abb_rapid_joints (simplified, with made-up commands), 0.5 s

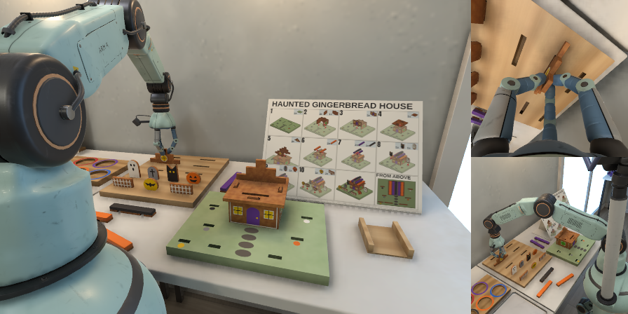R joints -18 57 57 -1 64 18, 593 207 65, -8 0 -100, 100 1 -8, 8, tips 0 -14 146, 9 6 144, -9 6 144. Torso joints 284. Base. Camera -217 -313 373, 90 26 -34, 27 -96 -2
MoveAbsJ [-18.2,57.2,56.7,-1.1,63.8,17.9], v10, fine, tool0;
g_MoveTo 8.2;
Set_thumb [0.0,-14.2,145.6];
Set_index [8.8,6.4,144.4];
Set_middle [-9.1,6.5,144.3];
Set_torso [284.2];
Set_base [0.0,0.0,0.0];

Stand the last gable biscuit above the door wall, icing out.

MoveAbsJ [-17.1,51.1,63.7,-1.1,62.8,16.9], v80, fine, tool0;
g_MoveTo 0.0;
Set_thumb [0.0,-10.2,143.8];
Set_index [5.9,3.6,142.5];
Set_middle [-5.6,3.4,142.5];
